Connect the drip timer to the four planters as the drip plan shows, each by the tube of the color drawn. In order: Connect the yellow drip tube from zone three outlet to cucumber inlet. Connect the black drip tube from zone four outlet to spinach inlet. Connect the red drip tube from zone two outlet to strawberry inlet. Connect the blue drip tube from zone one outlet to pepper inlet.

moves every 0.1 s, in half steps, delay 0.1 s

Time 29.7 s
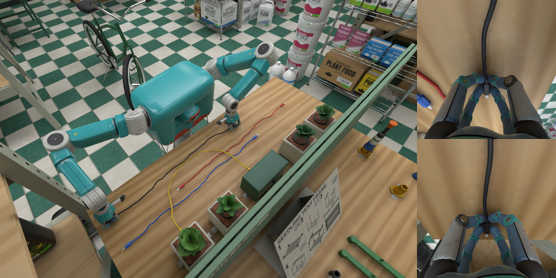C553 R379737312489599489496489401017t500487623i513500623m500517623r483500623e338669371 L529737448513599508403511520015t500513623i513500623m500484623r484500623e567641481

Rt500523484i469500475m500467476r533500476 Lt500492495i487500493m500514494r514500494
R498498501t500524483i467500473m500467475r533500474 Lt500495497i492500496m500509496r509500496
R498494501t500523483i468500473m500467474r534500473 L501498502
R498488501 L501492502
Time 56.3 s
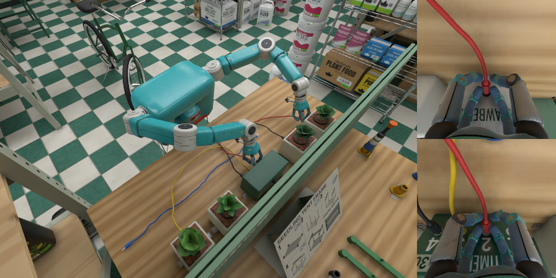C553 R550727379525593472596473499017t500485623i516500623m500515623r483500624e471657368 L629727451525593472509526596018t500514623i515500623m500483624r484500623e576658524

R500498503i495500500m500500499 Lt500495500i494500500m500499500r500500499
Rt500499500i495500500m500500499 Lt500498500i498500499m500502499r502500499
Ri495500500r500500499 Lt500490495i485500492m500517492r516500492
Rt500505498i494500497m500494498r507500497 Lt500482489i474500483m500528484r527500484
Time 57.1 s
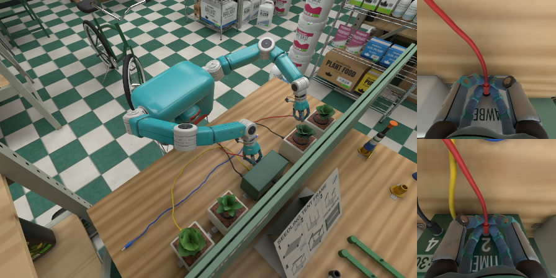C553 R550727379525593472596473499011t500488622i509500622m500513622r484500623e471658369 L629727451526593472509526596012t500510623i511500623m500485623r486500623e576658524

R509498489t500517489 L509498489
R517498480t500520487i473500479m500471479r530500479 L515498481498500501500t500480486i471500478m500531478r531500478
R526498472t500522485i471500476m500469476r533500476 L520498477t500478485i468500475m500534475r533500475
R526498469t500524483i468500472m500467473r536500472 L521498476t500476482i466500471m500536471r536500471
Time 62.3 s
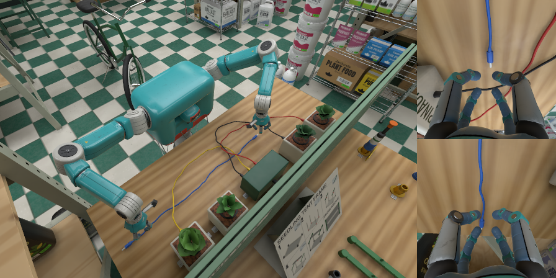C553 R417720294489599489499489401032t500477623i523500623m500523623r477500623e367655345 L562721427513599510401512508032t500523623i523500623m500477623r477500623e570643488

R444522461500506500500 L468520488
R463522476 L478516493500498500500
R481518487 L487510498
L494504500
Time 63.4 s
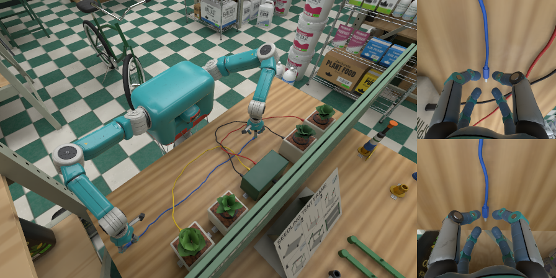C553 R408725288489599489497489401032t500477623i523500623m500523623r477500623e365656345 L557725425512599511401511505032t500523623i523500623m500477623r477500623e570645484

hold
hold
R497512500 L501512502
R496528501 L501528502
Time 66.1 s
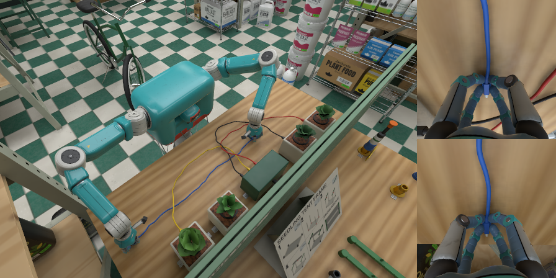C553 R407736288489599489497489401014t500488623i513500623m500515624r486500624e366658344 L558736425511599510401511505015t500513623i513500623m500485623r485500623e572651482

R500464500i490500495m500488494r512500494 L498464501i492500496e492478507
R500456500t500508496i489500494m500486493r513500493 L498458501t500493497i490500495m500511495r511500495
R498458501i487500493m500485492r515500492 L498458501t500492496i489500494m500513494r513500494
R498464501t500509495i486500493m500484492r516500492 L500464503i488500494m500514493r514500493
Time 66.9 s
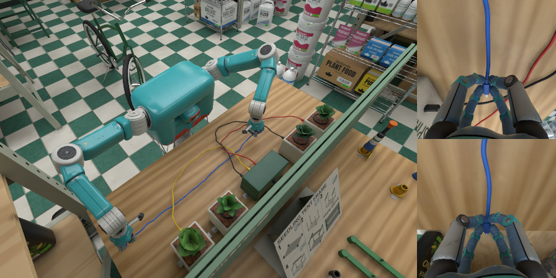C553 R407726288489599489497489401013t500488623i512500623m500515624r486500624e364657345 L558725425511599510401511505013t500512622i512500623m500485623r485500623e570645485

Rt500513492i481500488m500478487r522500487 Lt500488493i482500489m500520489r520500489
R507490508t500514492i480500488m500477486r523500486 L499488498500504500500t500487493i481500489m500521488r521500488
R520480517500498500500i479500487m500475485r524500485 L495474491500510500500t500486492i480500487m500522487r522500487
R539466532498488501500t500515491i478500486m500474484r525500484 L492464485500518500500i479500487m500523486r523500486
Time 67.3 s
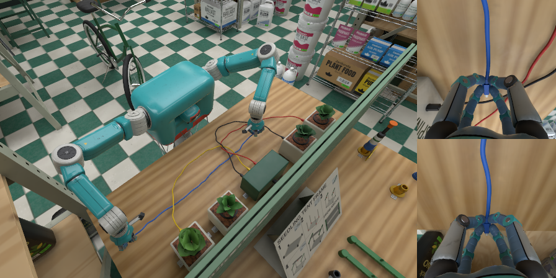C553 R409724290489599489497489401013t500489622i512500622m500515624r486500624e364657345 L558723425512599510401511508013t500512622i512500622m500486623r485500623e570644484

R557456546498476501500t500516490i477500485m500473483r526500483 L490462485500530497500t500485491i478500486m500524485r524500485
R568452552500466500500i476500484m500472482r527500482e513480499 L490464485500538497500i477500485m500525484r525500484
R570456555500458500500t500517489i475500483m500471481r528500481 L488466484500542500500t500483490i476500484m500526483r526500483
R573464558500452500500t500518489i474500482m500470480r529500480 L487466479500546500500t500483489i475500483m500527482r527500482
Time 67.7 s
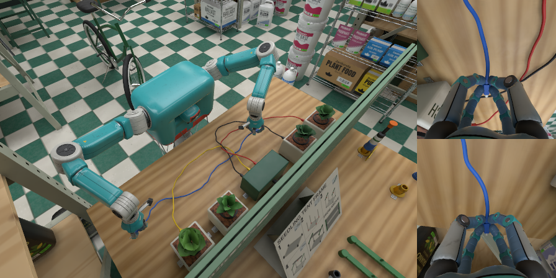C553 R423715300492599486521488403012t500489622i511500622m500515624r486500624e366653345 L556716421515599507407512534012t500511622i511500622m500486623r486500623e568642484

R573474558500452500500t500519488i473500481m500469479r530500479 L486470475499546498500t500482488i474500481m500528480r528500480e489490488
R574482560500452500500t500519487i472500480m500468477r531500477 L485476471499544498500i473500480m500529479r529500479
R577488563499452498500t500520487i472500479m500468476r532500476 L481484469499546498500t500481487i473500479m500530478r530500478
R578494562499452498500t500521486i471500478m500467475r533500475 L481492469499546498500
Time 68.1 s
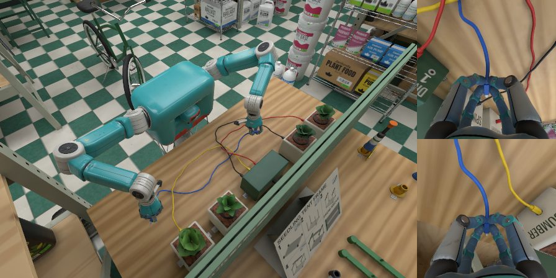C553 R440711313497599483554487417012t500489622i511500622m500515624r486500624e373650343 L553711415517599501424513563012t500511622i511500622m500486623r486500623e566641480

R577498560500452500500t500521485i470500477m500466474r534500474 L482498468500544497500
R577498560500452500500t500522484i469500475m500465472r535500472e555478486 L482506468500544497500
R577500560499452498500e557476489 L484514469500546500500
R578502562499452498500t500523483i468500473m500463470r536500470 L485520474500546500500
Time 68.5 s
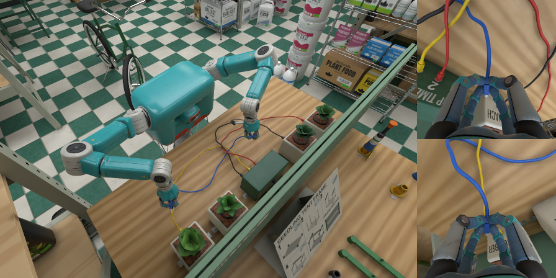C553 R457711326503598482580487442011t500490622i511500622m500515624r486500624e384646340 L549713407517598495449513585012t500511622i511500622m500486623r486500623e566643475

R577508560500452500500 L489528478499546498500
R576516559500452500500 L493530480499544498500e505522488
R571526557499454498500 L500528482499542498500e505520490
R569534548499458498500 L507524481499540498500e506522492
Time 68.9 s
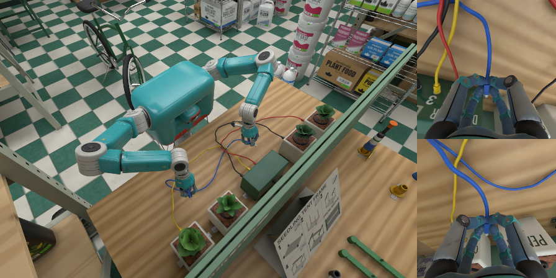C553 R476716340510598484597487478011t500490622i511500622m500515624r486500624e400644338 L548720402515598489484514598012t500511622i511500622m500486623r486500623e566648472

R569542530500464500500 L511522479500538500500e506522492
R565540507500474500500 L516518475500530500500
R553532488499484498500 L520518474499522498500
R537522478 L520514477499514498500
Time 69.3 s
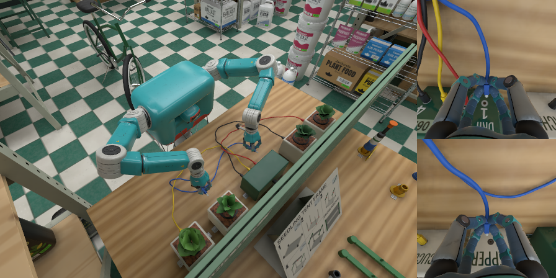C553 R488724341512598485599487494011t500490622i511500622m500515624r486500624e414647336 L551724397513598486503514599012t500511622i511500622m500486623r486500623e567653470

R523514480 L515508481
R512506487 L509504486
L505500496
hold
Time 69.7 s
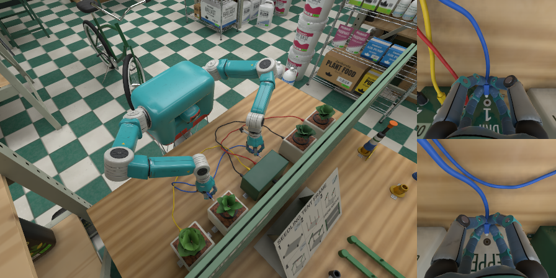C553 R491726337513598485599487494011t500490622i511500622m500515624r486500624e417649336 L554726394513598486506514599012t500511622i511500622m500486623r486500623e567655468

hold
hold
hold
R506496495 L506498495
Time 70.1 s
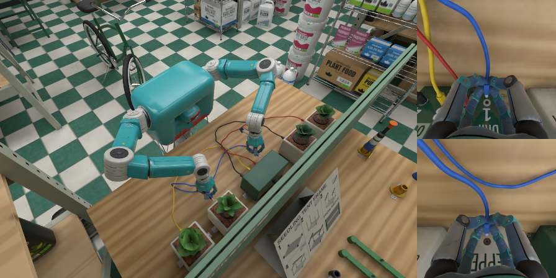C553 R491726337513598485599486494011t500490622i511500622m500515624r486500624e417649336 L554726394513598486505514599012t500511622i511500622m500486623r486500623e567655469

R512496489499500498500 L512498487
R514496488 L514498485
R511496488500500497500 L512498487
R508496491 L509496489
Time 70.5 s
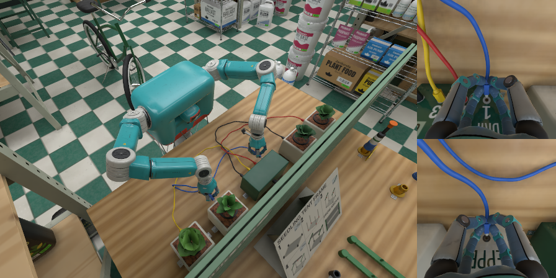C553 R494726334514598485599485494011t500490622i511500622m500515624r486500624e418650335 L557726391513598486505514599012t500511622i511500622m500486623r486500623e567657467

R508498491499500498500 L508496491
R508498493 L508496493
R508496493 L508498493
R506496492 L506498492
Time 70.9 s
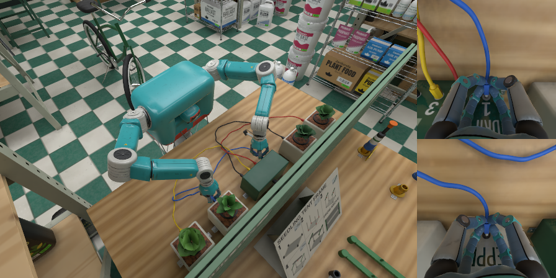C553 R496726333514598484599485495011t500490622i511500622m500515624r486500624e420651335 L559726389513598486505514599012t500511622i511500622m500486623r486500623e567658466

R508496493 L506496492
R509496492 L508496491t500479486i471500478m500532476r532500476
R509496492 L508498491t500477484i469500474m500535472r535500472
R508496493 L506498492
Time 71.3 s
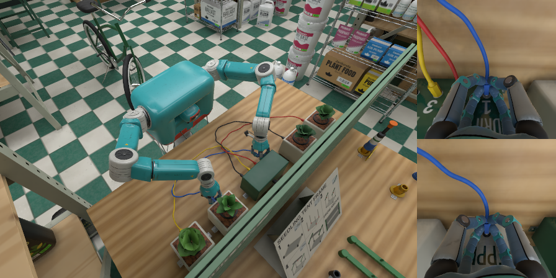C553 R497726331514598484599485494011t500490622i511500622m500515624r486500624e421651335 L560726388513598486505513599012t500511622i511500622m500486623r486500623e566658464

hold
hold
R503498500493500492500t500522484i469500475m500464471e497492503 L502498499492502494500t500478484i469500475m500534473r534500473
R501500502487498488500t500516489i476500483m500471480r528500480e489490502 L501500502485502486500t500484489i476500483m500527481r527500481
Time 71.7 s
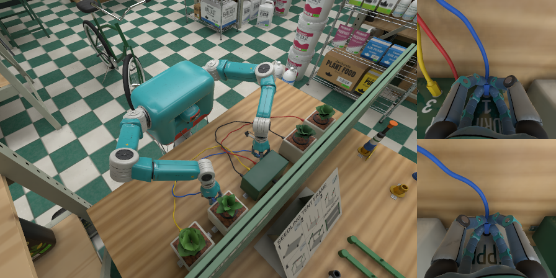C553 R497726331515597483599484495011t500490622i511500622m500515624r486500624e420651335 L560727388514598485506515599011t500511622i511500622m500486623r486500623e566658465

R500502503481498485500t500503497i492500495m500488493r511500493 L498500504481500482500t500497497i493500495m500511494r511500494
R500500503483498483500t500494501i506500501m500502499r497500499 L498500504480500483500t500506501i506500501m500498500r498500500e503478519
R500498503489498488500t500492501i507500501m500503499r496500499 L498498504487500488500t500507502i508500502m500496500r496500500
Rt500493502i507500502m500503500r496500500 Lt500507502i508500502m500496500
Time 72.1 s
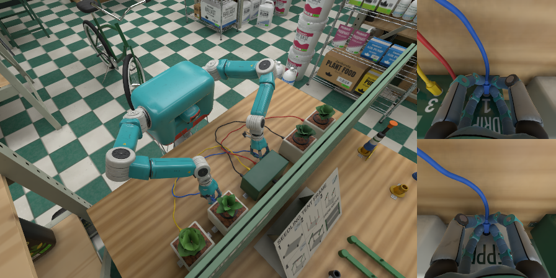C553 R497727331525593473596474498018t500485622i514500622m500516623r483500623e417650335 L560727388525593473508526596018t500515622i515500622m500484623r484500623e567655468

Rt500495501i506500501m500503500r497500500 Lr497500500
R498498501t500499500i502500500m500501500 Lt500501500i501500500r499500500
Rt500501500 Lt500499500m500500501
Ri499500500 L498498501m500501500r501500500
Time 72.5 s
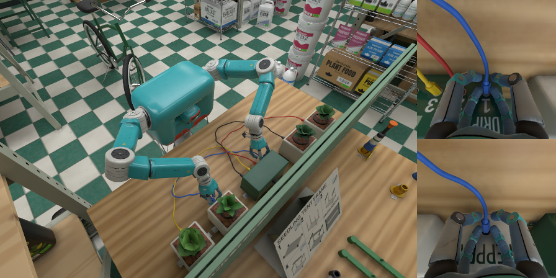C553 R497727331525593473596473498023t500481623i519500623m500518623r481500623e417650335 L560727388525593473509526596024t500519623i519500623m500481623r481500623e567654468

Rr501500500 Li499500500
L497498503
L497498503
Rr501500500
hold
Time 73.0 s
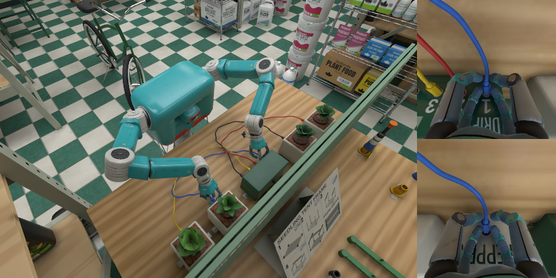C553 R497727331525593473596473498022t500482623i518500623m500518623r481500623e417650335 L560727388525593473509526596023t500518623i518500623m500482623r482500623e567655468

hold
Rr502500500
Rt500505500i495500500m500495500r501500500 Lt500495500i495500500r505500500
hold
Rt500505500i495500500m500495500 Lt500494500i495500500r505500500
Rt500501500i495500500m500499500 Lt500494500i495500500r499500500
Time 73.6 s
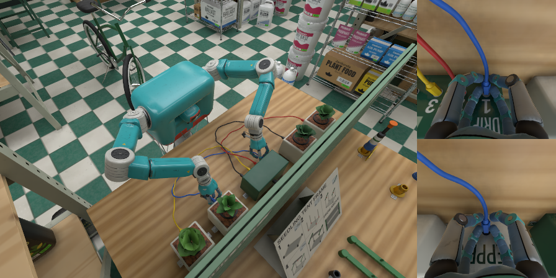C553 R497727331525593473596473498017t500485624i515500623m500516624r482500624e417650335 L560727388525593473509526596019t500514623i515500623m500481623r484500624e567654468

Rt500500499i495500500 Lt500494500i499500500r499500499
Ri495500500m500500499 Lt500495497i492500496m500507497r509500496
Rt500512494i487500492m500485492r514500493 L500498500t500485491i478500487m500522489r524500488
Rt500520489i476500483m500474484r525500485 Lt500480486i471500480m500529482r530500481
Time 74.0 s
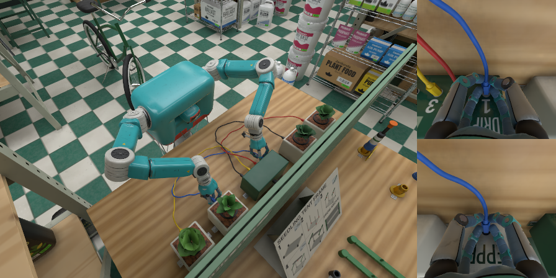C553 R497727331525593473596473499017t500485623i512500624m500515623r482500623e417650335 L560727388525593473508526596014t500510624i513500623m500483623r485500623e567654468

R503498497t500521488i475500481m500473483r527500483 L505498496i472500481m500527483r528500482
R511498488t500520488i474500481m500472482r528500483 L511498488t500479486i470500478m500530480r530500479
R515498481t500521486i472500478m500470478r530500479 L518498478t500477484i468500475m500532477r533500476
R521498476t500523484i469500475m500467475r533500476 L526498472t500475481i466500471m500535473r535500471
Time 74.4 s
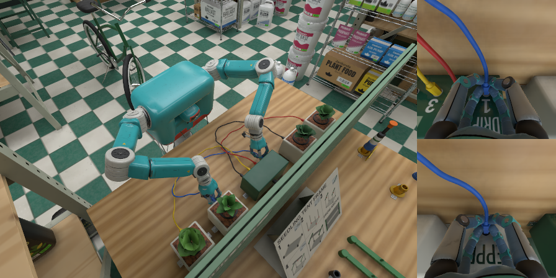C553 R497727331525593473597474498011t500488622i510500622m500513622r484500623e418651335 L560727387525593473508525596012t500509623i511500623m500484623r487500623e567655467

R521498476t500524483i468500473m500466473r534500474 L526500472r535500472
Lm500534474
hold
hold
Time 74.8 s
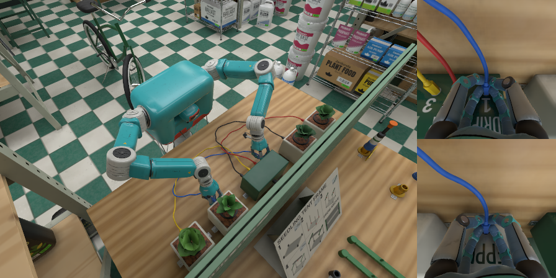C553 R498727330524593473597474499011t500489622i510500622m500513622r484500623e419651335 L561727387525593474508525597011t500509623i511500623m500484622r487500622e566656466

R514498485 L518498481
R508498491 L509498489
R502498499 L502498499
R495496504 L495498504497500500500
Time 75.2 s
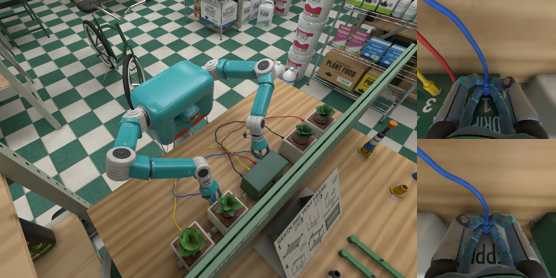C553 R498727330525593473596474499011t500489622i510500622m500513622r484500623e418651335 L561727387525593473508525596011t500509623i511500622m500484622r487500622e567656467

R494496505 L494498505
hold
hold
Ri469500473 Lt500477482i467500472
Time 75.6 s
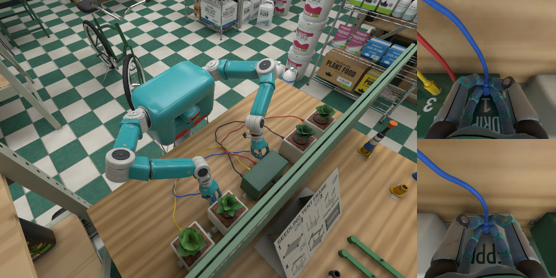C553 R498727330526593473596473499010t500489622i509500622m500513622r484500623e417651335 L561727387525593472508527596011t500509622i511500622m500484623r487500622e567655468

Rt500516489i478500483m500475483r526500483 Lt500484489i475500482m500527483r526500482
Rt500501497i496500495m500493495r509500495 Lt500500497i495500495m500509495r507500495
Rt500490501i511500501m500508500r495500500 Lt500512500i510500500m500495500r492500500
Rt500488501i513500501m500510501r493500500 Lt500514501i512500501m500493501r490500501
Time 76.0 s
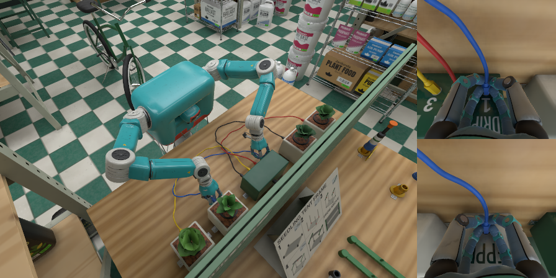C553 R498727331525593473596473499019t500484622i514500622m500516622r482500622e417650335 L561727387525593472508526596019t500515622i515500622m500482622r483500622e567655468

Rt500489502i514500502m500510502r493500501 Lt500514501i512500501m500492501r490500501
R497498503t500495501i507500501m500506501 Lt500506501i507500501r494500501
Rt500499500m500502500r499500500e503494503 Lt500501500i502500500m500498500r498500500
R498496501t500501500i499500500 L498494501t500498500m500501500r501500500
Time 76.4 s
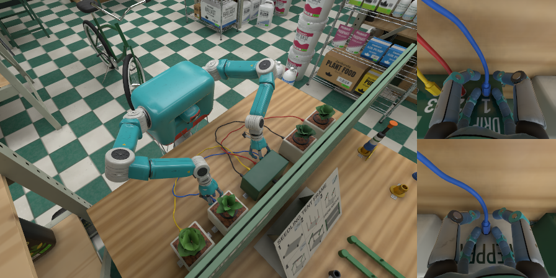C553 R497727331525593473596473498033t500476623i523500623m500523623r477500623e417650335 L560727388525593473508526596034t500524623i524500623m500476623r476500623e567655468

R495480507m500499500 L494480508i499500500
R488464513 L488464513m500501500
R477446525 L479448524
R469436535 L469436535e497456530
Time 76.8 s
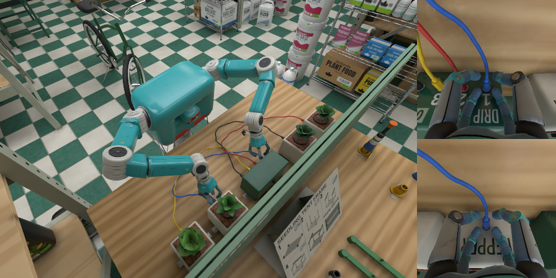C553 R495721334525593473596473498032t500477623i522500623m500523623r477500623e414647336 L558721390525593472509526596032t500523623i523500623m500477623r477500623e567652471

R464434537 L463434540e495452534
R464438537 L465438539e494458529
R468448533 L469448535
R473458529 L474458531
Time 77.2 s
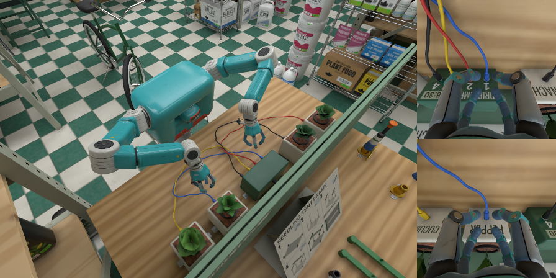C553 R488708341526593473596473498032t500477623i522500623m500523623r477500623e406640339 L551708398525593472509527596032t500522623i523500623m500477623r478500623e566642477

R480468523 L479468521
R486476515498500501500 L485476516
R492488509 L492488509
L497494503
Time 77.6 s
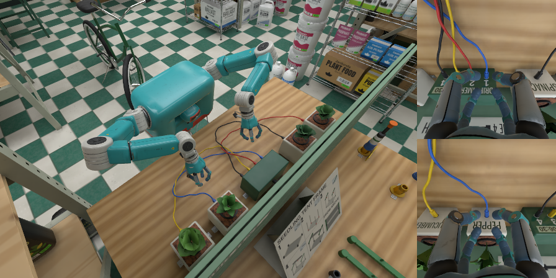C553 R485703345525593472596474499032t500477623i522500623m500523623r477500623e403638340 L548704402525593472508526596032t500522623i523500623m500477623r478500623e566640480

hold
hold
hold
hold
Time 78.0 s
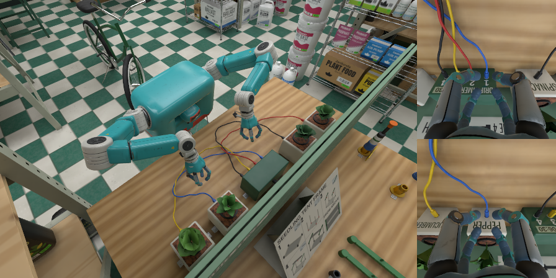C553 R485703345525593472596474499032t500477623i522500623m500523623r477500623e403638340 L548704402525593472508526596032t500522623i523500623m500477623r478500623e565640480

hold
hold
hold
hold
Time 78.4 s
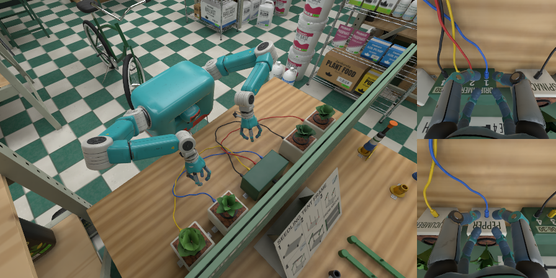C553 R485703345525593472596474499032t500477623i522500623m500523623r477500623e403638340 L548704402525593472508526596032t500522623i523500623m500477623r478500623e565640480

hold
hold
hold
hold
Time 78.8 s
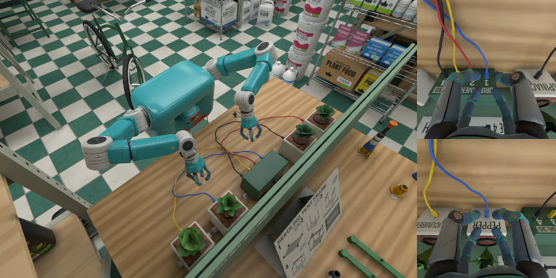C553 R485703345525593472596474499032t500477623i522500623m500523623r477500623e403638340 L548704402525593472508526596032t500522623i523500623m500477623r478500623e565640480

done
